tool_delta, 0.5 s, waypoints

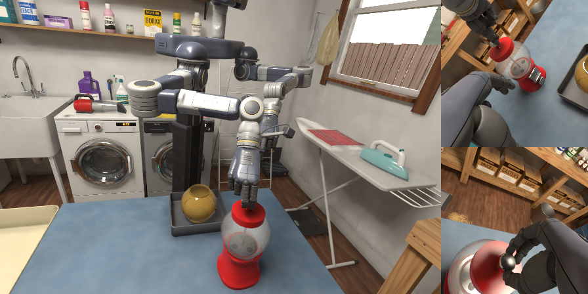R 107 373 471, 5 100 2, -17 2 -99, 17, tips 13 30 124, 24 65 125, 6 59 126, -10 43 56, -22 42 51. L 174 357 726, 0 100 0, 24 0 97, 96, tips 15 13 123, 24 -106 124, 6 -106 125, -10 -40 66, -21 -39 60. Base. Camera 1468, 4 43 90, 100 -9 0

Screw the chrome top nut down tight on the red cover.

R505495502493501622485t507519494i498488496m500497499r500499500l501499500 L499500500t500500500i500500500m500499500r500500500l499500499 B500500500
